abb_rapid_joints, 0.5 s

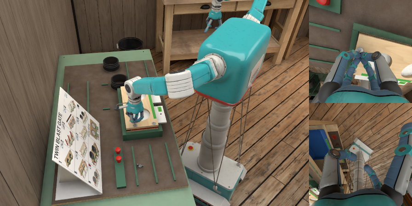R joints 26 107 -19 134 -73 83 51, 288 -399 213, 0 0 -100, -99 11 0, 27, tips 0 -20 111, 96 0 108, 0 21 111, -95 0 110. L joints 52 119 -78 126 -82 57 31, 262 517 121, 2 0 -100, 98 21 2, 2, tips 0 7 122, 9 0 122, 0 -8 121, -8 0 122. Torso joints 481. Base. Camera -357 1322 1135, 40 -63 -67, -84 -55 2
T_ROB_R: MoveAbsJ [26.4,107.2,-19.1,133.9,-73.0,82.6,50.6], vmax, fine, tool0;
T_ROB_R: g_MoveTo 27.1;
T_ROB_R: Set_thumb [0.0,-20.0,111.3];
T_ROB_R: Set_index [95.8,0.0,108.4];
T_ROB_R: Set_middle [0.0,20.5,111.3];
T_ROB_R: Set_ring [-95.0,0.0,109.7];
T_ROB_L: MoveAbsJ [52.0,119.4,-77.9,126.5,-82.2,56.7,31.3], vmax, fine, tool0;
T_ROB_L: g_MoveTo 2.4;
T_ROB_L: Set_thumb [0.0,7.3,121.6];
T_ROB_L: Set_index [8.6,0.0,121.7];
T_ROB_L: Set_middle [0.0,-8.4,121.3];
T_ROB_L: Set_ring [-8.3,0.0,121.7];
Set_torso [480.8];
Set_base [0.0,0.0,0.0];

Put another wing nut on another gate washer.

T_ROB_R: g_MoveTo 27.3;
T_ROB_R: Set_thumb [0.0,-20.7,111.2];
T_ROB_R: Set_index [95.7,0.0,108.5];
T_ROB_R: Set_middle [0.0,20.5,111.1];
T_ROB_R: Set_ring [-96.7,0.0,108.0];
T_ROB_L: MoveAbsJ [50.9,118.4,-78.6,126.5,-84.2,55.4,32.5], vmax, fine, tool0;
T_ROB_L: g_MoveTo 0.0;
T_ROB_L: Set_thumb [0.0,4.4,120.1];
T_ROB_L: Set_index [1.8,0.0,118.1];
T_ROB_L: Set_middle [0.0,-2.3,118.0];
T_ROB_L: Set_ring [-1.5,0.0,118.2];
